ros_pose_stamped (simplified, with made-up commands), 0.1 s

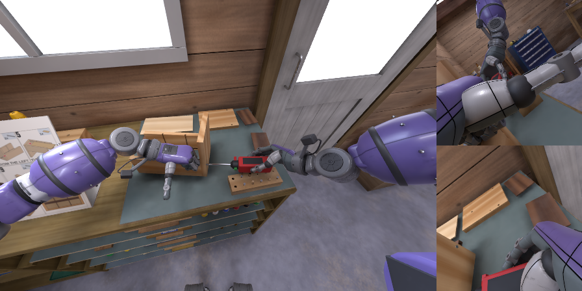R 440 -111 104, 1 87 -49, 89 -23 -38, 32, tips -6 21 121, 22 64 123, 5 72 124, -12 79 122. L 418 78 70, 3 -41 -91, 0 91 -41, 7, tips 123 -19 41, 21 -42 63, 6 -40 66, -10 -38 57. Base. Head 0 49. Camera 159 0 501, 66 0 -75, 0 -100 0
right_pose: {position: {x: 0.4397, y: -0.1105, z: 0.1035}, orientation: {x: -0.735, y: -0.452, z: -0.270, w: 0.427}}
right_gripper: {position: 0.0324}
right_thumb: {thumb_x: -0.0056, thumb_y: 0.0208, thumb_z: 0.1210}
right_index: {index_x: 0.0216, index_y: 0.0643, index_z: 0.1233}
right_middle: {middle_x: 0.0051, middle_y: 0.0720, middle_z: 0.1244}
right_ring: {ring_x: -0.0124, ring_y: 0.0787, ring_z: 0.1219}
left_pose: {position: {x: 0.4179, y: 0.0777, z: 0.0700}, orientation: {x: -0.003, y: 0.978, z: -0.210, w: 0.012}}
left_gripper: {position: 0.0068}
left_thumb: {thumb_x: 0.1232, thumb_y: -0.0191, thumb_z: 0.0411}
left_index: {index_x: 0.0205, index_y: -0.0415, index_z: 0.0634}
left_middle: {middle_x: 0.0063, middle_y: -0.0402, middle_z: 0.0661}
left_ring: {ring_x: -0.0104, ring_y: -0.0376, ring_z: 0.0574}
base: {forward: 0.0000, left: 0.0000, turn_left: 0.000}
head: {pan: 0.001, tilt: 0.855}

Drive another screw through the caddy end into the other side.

right_pose: {position: {x: 0.4386, y: -0.1030, z: 0.1047}, orientation: {x: -0.734, y: -0.452, z: -0.267, w: 0.431}}
right_gripper: {position: 0.0175}
right_thumb: {thumb_x: 0.0082, thumb_y: 0.0535, thumb_z: 0.1128}
right_index: {index_x: 0.0207, index_y: 0.0501, index_z: 0.1182}
right_middle: {middle_x: 0.0054, middle_y: 0.0577, middle_z: 0.1202}
right_ring: {ring_x: -0.0123, ring_y: 0.0735, ring_z: 0.1213}
left_pose: {position: {x: 0.4175, y: 0.0746, z: 0.0590}, orientation: {x: -0.004, y: 0.978, z: -0.209, w: 0.000}}
left_gripper: {position: 0.0066}
left_thumb: {thumb_x: 0.1238, thumb_y: -0.0193, thumb_z: 0.0413}
left_index: {index_x: 0.0205, index_y: -0.0416, index_z: 0.0634}
left_middle: {middle_x: 0.0063, middle_y: -0.0403, middle_z: 0.0680}
left_ring: {ring_x: -0.0102, ring_y: -0.0370, ring_z: 0.0620}
base: {forward: -0.0001, left: -0.0001, turn_left: 0.000}
head: {pan: -0.002, tilt: 0.852}
